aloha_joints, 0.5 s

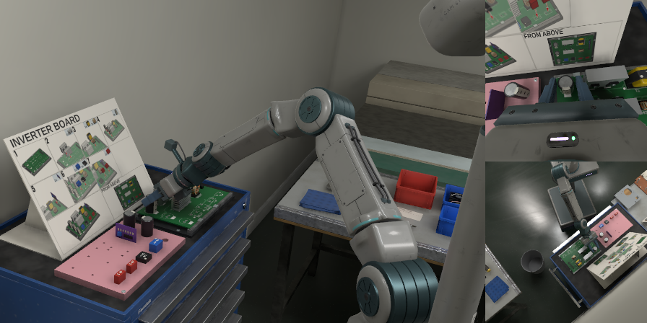R joints 29 50 27 85 29 9 117, 791 -63 43, 69 22 -69, 31 -95 0, 38. Torso joints 601. Camera -254 813 723, 60 -71 -38, -73 -67 9
[0.498, 0.881, 0.478, 1.489, 0.513, 0.153, 2.037, 0.35, 0.601]

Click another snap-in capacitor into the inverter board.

[0.540, 0.823, 0.517, 1.457, 0.488, 0.339, 1.964, 0.38, 0.601]
